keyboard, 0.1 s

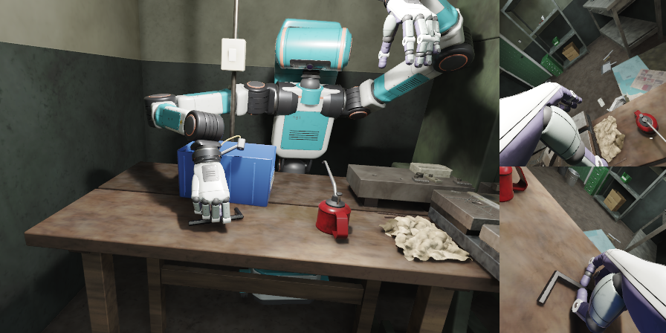R -52 318 596, 4 99 12, 24 11 -97, 0, tips 18 38 104, 22 55 103, 7 33 71, -8 28 65, -17 31 57. L 303 -46 645, 0 100 0, -8 0 100, 93, tips 15 10 122, 21 -103 119, 4 -105 123, -13 -106 119, -28 -102 98. Camera 1036, 2 29 96, 100 -5 0

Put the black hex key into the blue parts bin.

R> r4 thumb 1 0 0 little -1 0 -2
